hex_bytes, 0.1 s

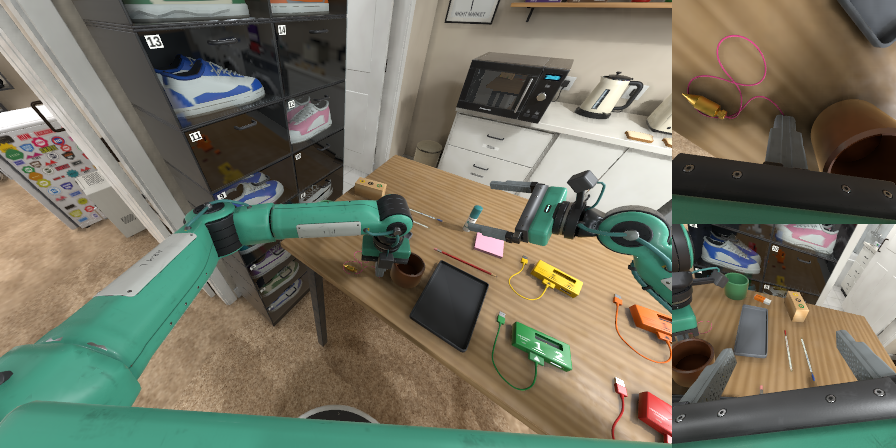R 340 334 401, -63 35 70, 55 -44 71, 110. L 119 531 359, 0 100 1, 99 0 -10, 0. Camera 1425, 0 70 72, 100 0 0

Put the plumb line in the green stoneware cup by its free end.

8008008008008008000008027F47477F580B80EFFF
